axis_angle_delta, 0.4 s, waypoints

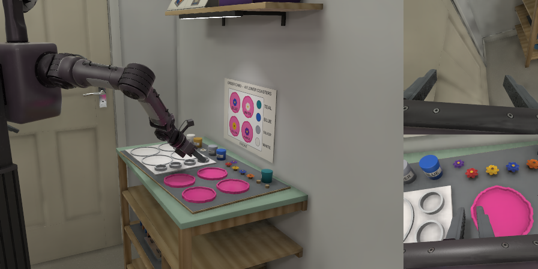R 485 -502 864, 64 -39 -66, -52 -85 0, 18. L 304 496 918, 78 -23 -58, -53 -73 -42, 110. Base. Camera -789 -1325 1389, 81 52 -27, 54 -84 0

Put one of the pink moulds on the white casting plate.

right position: 1.5 -1.1 -3.5; rotation: -0.05 0.10 -0.99 0.5
left position: 0.0 0.0 0.0; rotation: 0.21 -0.98 0.00 0.1
base: 0.0 0.0 0.0
